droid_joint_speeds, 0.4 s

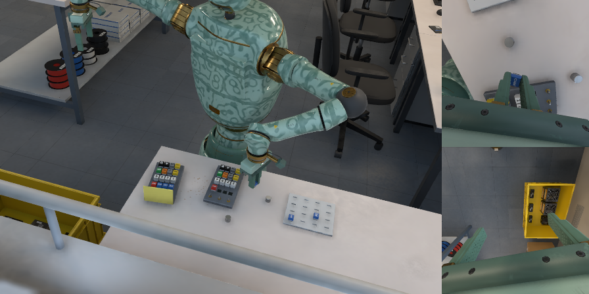R joints 144 75 -111 102 -126 135 -154, 442 -438 1055, 0 0 -100, 76 65 0, 110. L joints -32 102 20 129 105 -81 -19, 352 376 814, -6 2 -100, 100 1 -6, 17. Torso joints 236. Base. Camera 1209 927 1817, -59 -49 -65, -68 73 7

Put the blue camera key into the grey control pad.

[0.01, 0.00, 0.00, 0.01, 0.00, 0.01, 0.00, 0.00, -0.61, 0.99, 0.45, -0.34, 0.22, 0.68, 0.99, 1.00, 0.000, 0.000, 0.000, 0.000]
